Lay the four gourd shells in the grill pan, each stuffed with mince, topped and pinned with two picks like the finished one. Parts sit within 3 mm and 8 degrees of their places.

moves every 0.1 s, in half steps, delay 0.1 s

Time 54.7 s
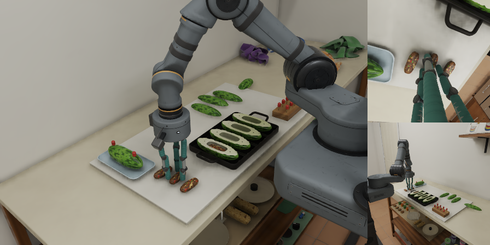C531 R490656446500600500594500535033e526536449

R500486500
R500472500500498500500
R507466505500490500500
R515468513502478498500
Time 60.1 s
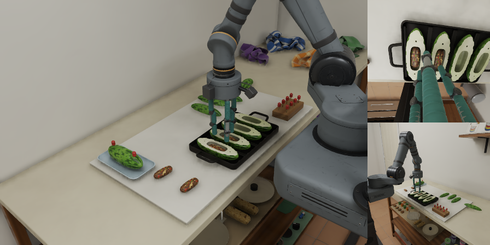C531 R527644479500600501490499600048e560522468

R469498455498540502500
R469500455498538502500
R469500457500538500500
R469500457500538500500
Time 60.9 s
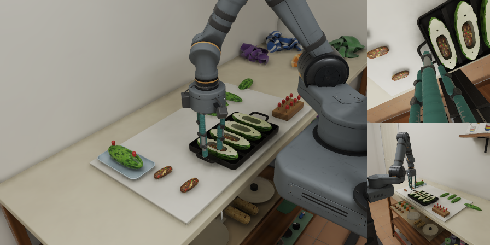C531 R514644460500600500547500589048e550523458

R469502457500538500500
R469502455500538500500
R469502455500538502500
R471504457500538502500
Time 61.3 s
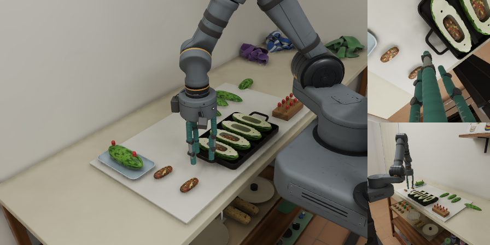C531 R507645450500600500570499571048e544524453

R469506457498538500500
R469510457498540500500
R472512461500540502500
R477516468500538502500
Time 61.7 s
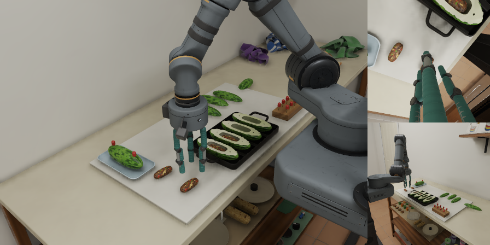C531 R501646441500600500588500548048e538526447

R483516477500534500500
R491516487500528500500
R497510496498516502500
R500504500498506502500
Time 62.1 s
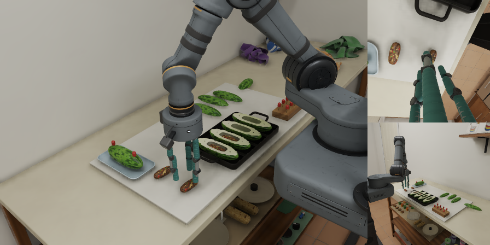C531 R498650437500600500596500527048e533529443

R500500502500502500500
R500500500
hold
R500504500
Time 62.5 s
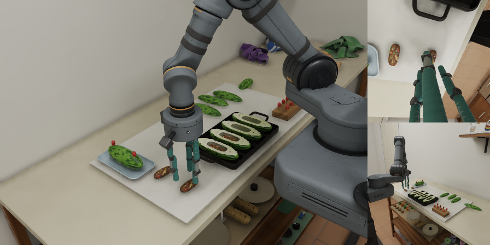C531 R498650437500600500597500525048e533529444

R500512502
R500520502
R500526500
R502524500
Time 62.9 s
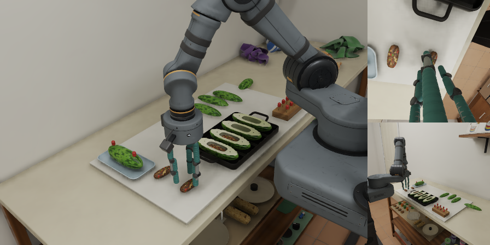C531 R498653437500600500597500525048e532531443

R500516500
R500508500
hold
hold
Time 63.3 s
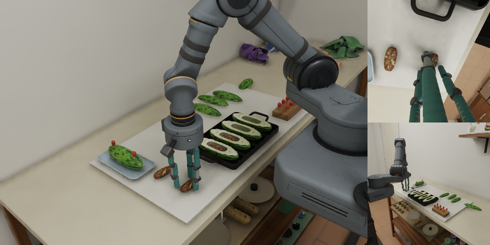C531 R498656437500600500597500525048e529533443

R500500500500500500484
hold
hold
hold
hold
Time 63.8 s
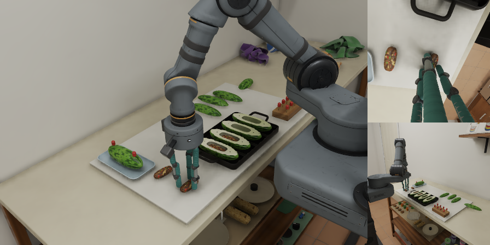C531 R498656437500600500597500525035e529533443

hold
hold
R500484500
R502470502500498500500
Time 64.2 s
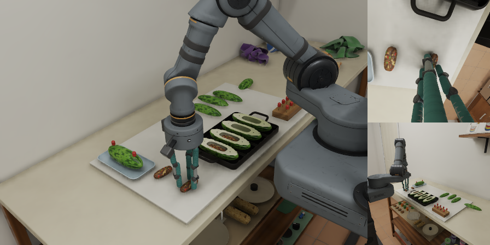C531 R498656437500600500597500525032e529533443

R508462509500488500500
R514462520500478500500
R525466534500470500500
R536472546500464500500
